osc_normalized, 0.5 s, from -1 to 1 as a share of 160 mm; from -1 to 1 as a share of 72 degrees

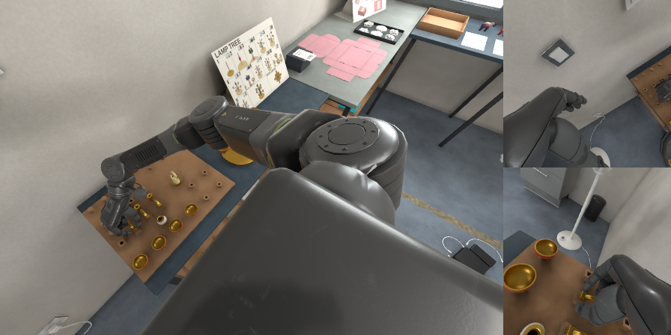R 455 2 42, -17 1 -98, 4 100 0, 9, tips 15 31 125, 16 65 126, 7 44 74, -10 40 66, -22 39 60. L 445 244 541, -26 0 -97, -97 0 26, 96, tips 15 12 123, 21 -106 124, 4 -106 125, -13 -107 122, -28 -104 102. Base. Head -55 57. Camera 34 -56 700, 31 -45 -84, -82 -58 0

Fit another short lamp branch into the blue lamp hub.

[0.001, 0.003, -0.006, 0.000, 0.000, 0.000, 1.00, 0.001, 0.036, -0.001, 0.000, -0.039, 0.003, 0.000, 0.000, 0.000, 0.000, 0.000, 0.000, 0.000, 0.000, 0.000, 0.000, 0.000, 0.000, 0.000, 0.000, 0.000, -1.00, 0.000, 0.000, 0.000, 0.000, 0.000, 0.000, 0.000, 0.000, 0.000, 0.000, 0.000, 0.000, 0.000, 0.000, 0.000, 0.000, 0.000, 0.000, 0.000, 0.000]
